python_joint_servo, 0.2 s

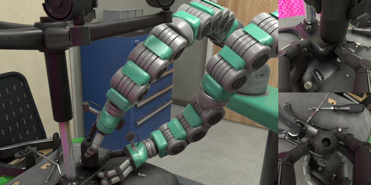R joints 6 20 -21 11 -11 21 154, 818 -63 837, 39 -34 -86, -46 -88 14, 39, tips 0 -30 145, 12 27 147, -12 26 146. L joints -44 20 27 27 -6 -22 65, 793 -45 763, 95 -13 -29, -14 -99 0, 52, tips 0 29 145, 12 -37 147, -12 -45 146. Camera 1036 697 1281, -42 -85 -33, -90 44 1
right.servo_j([0.113, 0.349, -0.371, 0.189, -0.197, 0.358, 2.688])
right.gripper.move(0.039)
right.move_thumb(0.000, -0.030, 0.145)
right.move_index(0.012, 0.027, 0.147)
right.move_middle(-0.012, 0.026, 0.146)
left.servo_j([-0.761, 0.347, 0.475, 0.468, -0.112, -0.390, 1.135])
left.gripper.move(0.052)
left.move_thumb(0.000, 0.029, 0.145)
left.move_index(0.012, -0.037, 0.147)
left.move_middle(-0.012, -0.045, 0.146)

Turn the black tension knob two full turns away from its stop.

right.servo_j([0.113, 0.348, -0.371, 0.188, -0.197, 0.359, 2.691])
right.gripper.move(0.026)
right.move_thumb(0.000, -0.026, 0.144)
right.move_index(0.012, 0.024, 0.146)
right.move_middle(-0.012, 0.023, 0.145)
left.servo_j([-0.762, 0.348, 0.474, 0.466, -0.117, -0.388, 1.140])
left.gripper.move(0.038)
left.move_thumb(0.000, 0.026, 0.144)
left.move_index(0.012, -0.031, 0.146)
left.move_middle(-0.012, -0.039, 0.146)
